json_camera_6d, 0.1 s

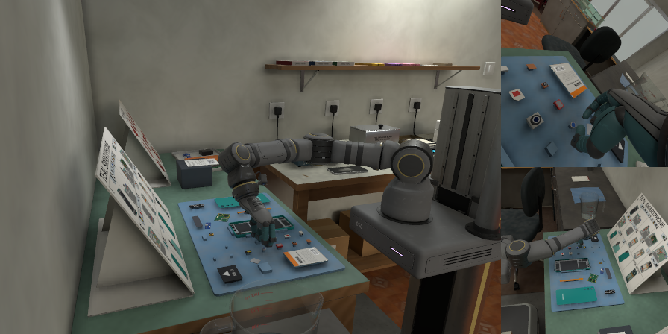R 28 183 845, 1 96 27, 52 23 -82, 6, tips 14 26 90, 15 53 92, 6 36 63. Base. Camera 452, 1 -95 -30
{"arm": {"position": [0.028, 0.183, 0.845], "rotation": [0.856, -0.145, 0.496, 0.516, 0.231, -0.824], "gripper": 0.006, "thumb": [0.014, 0.026, 0.090], "index": [0.015, 0.053, 0.092], "middle": [0.006, 0.036, 0.063]}, "base": [0.000, 0.000, 0.000]}

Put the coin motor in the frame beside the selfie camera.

{"arm": {"position": [0.030, 0.192, 0.850], "rotation": [0.856, -0.145, 0.495, 0.516, 0.231, -0.825], "gripper": 0.006, "thumb": [0.014, 0.026, 0.091], "index": [0.014, 0.053, 0.092], "middle": [0.006, 0.036, 0.063]}, "base": [0.000, 0.000, 0.000]}
